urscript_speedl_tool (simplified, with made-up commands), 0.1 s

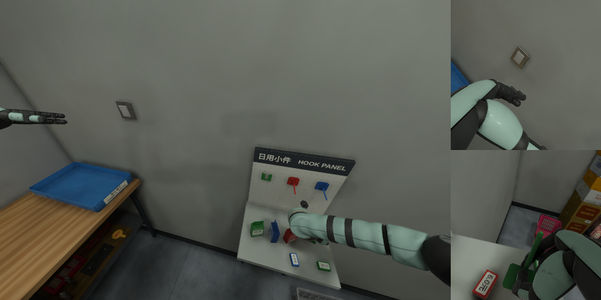R 358 642 310, 12 89 45, 84 15 -53, 0, tips 14 32 90, 16 46 92, 5 38 54. L -375 126 304, 85 26 47, 53 -30 -79, 81, tips 13 10 103, 18 -89 104, 3 -89 105. Base. Camera 750, 0 57 82, 100 0 0

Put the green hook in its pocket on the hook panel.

right: speedl(in_tool([0.018, -0.135, -0.093, 0.37, -0.07, 1.07]), a=5)
right: rq_move(255)
right: set_thumb([0.000, 0.000, 0.000])
right: set_index([0.000, 0.000, 0.000])
right: set_middle([0.000, 0.000, 0.000])
left: speedl(in_tool([0.000, 0.000, 0.000, 0.00, 0.00, 0.00]), a=5)
left: rq_move(0)
left: set_thumb([0.000, 0.000, 0.000])
left: set_index([0.000, 0.000, 0.000])
left: set_middle([0.000, 0.000, 0.000])
set_base([0.000, 0.000, 0.00])
